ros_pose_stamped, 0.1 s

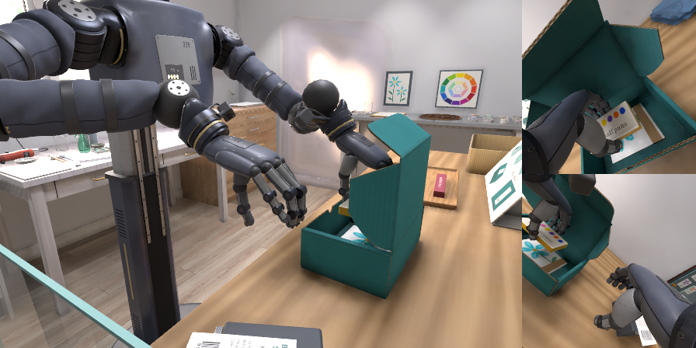R 519 -211 994, 26 3 -97, 96 13 26, 67, tips 15 6 125, 21 88 126, 4 88 125, -12 88 122, -27 90 109. L 597 5 958, 3 0 -100, -100 4 -3, 53, tips 14 -9 124, 21 -77 125, 4 -77 125, -13 -77 122, -27 -74 109. Base. Camera 755 -584 1195, -54 79 -29, 83 56 -2
right_pose: {position: {x: 0.5194, y: -0.2114, z: 0.9941}, orientation: {x: 0.654, y: 0.746, z: 0.098, w: 0.086}}
right_gripper: {position: 0.0671}
right_thumb: {thumb_x: 0.0152, thumb_y: 0.0056, thumb_z: 0.1246}
right_index: {index_x: 0.0209, index_y: 0.0877, index_z: 0.1257}
right_middle: {middle_x: 0.0041, middle_y: 0.0879, middle_z: 0.1251}
right_ring: {ring_x: -0.0125, ring_y: 0.0884, ring_z: 0.1216}
right_little: {little_x: -0.0269, little_y: 0.0896, little_z: 0.1090}
left_pose: {position: {x: 0.5969, y: 0.0045, z: 0.9579}, orientation: {x: -0.692, y: 0.722, z: -0.010, w: 0.013}}
left_gripper: {position: 0.0532}
left_thumb: {thumb_x: 0.0141, thumb_y: -0.0087, thumb_z: 0.1244}
left_index: {index_x: 0.0213, index_y: -0.0766, index_z: 0.1254}
left_middle: {middle_x: 0.0044, middle_y: -0.0773, middle_z: 0.1253}
left_ring: {ring_x: -0.0126, ring_y: -0.0774, ring_z: 0.1217}
left_little: {little_x: -0.0272, little_y: -0.0743, little_z: 0.1092}
base: {forward: 0.0000, left: 0.0000, turn_left: 0.000}

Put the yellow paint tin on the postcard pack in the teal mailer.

right_pose: {position: {x: 0.5190, y: -0.2109, z: 0.9943}, orientation: {x: 0.653, y: 0.746, z: 0.098, w: 0.085}}
right_gripper: {position: 0.0670}
right_thumb: {thumb_x: 0.0152, thumb_y: 0.0051, thumb_z: 0.1238}
right_index: {index_x: 0.0210, index_y: 0.0871, index_z: 0.1259}
right_middle: {middle_x: 0.0039, middle_y: 0.0871, middle_z: 0.1247}
right_ring: {ring_x: -0.0125, ring_y: 0.0886, ring_z: 0.1220}
right_little: {little_x: -0.0271, little_y: 0.0907, little_z: 0.1090}
left_pose: {position: {x: 0.6034, y: 0.0000, z: 0.9217}, orientation: {x: -0.691, y: 0.722, z: -0.013, w: 0.014}}
left_gripper: {position: 0.0384}
left_thumb: {thumb_x: 0.0132, thumb_y: -0.0261, thumb_z: 0.1226}
left_index: {index_x: 0.0211, index_y: -0.0682, index_z: 0.1242}
left_middle: {middle_x: 0.0038, middle_y: -0.0728, middle_z: 0.1247}
left_ring: {ring_x: -0.0123, ring_y: -0.0741, ring_z: 0.1209}
left_little: {little_x: -0.0272, little_y: -0.0742, little_z: 0.1092}
base: {forward: -0.0001, left: 0.0000, turn_left: 0.000}
